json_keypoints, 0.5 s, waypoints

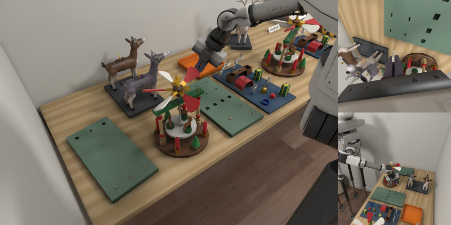R 761 31 157, 20 39 -90, -73 -55 -40, 3. Base. Camera 43 370 679, 71 -22 -67, -33 -94 -4
{"arm": {"points": [737.1, -16.2, 265.0, 769.7, 37.1, 161.9, 752.8, 24.4, 152.6]}, "base": [0.0, 0.0, 0.000]}

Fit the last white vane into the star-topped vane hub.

{"arm": {"points": [640.3, -53.6, 278.6, 684.2, 30.4, 204.3, 678.6, 17.9, 189.6]}, "base": [0.0, 0.1, 0.000]}
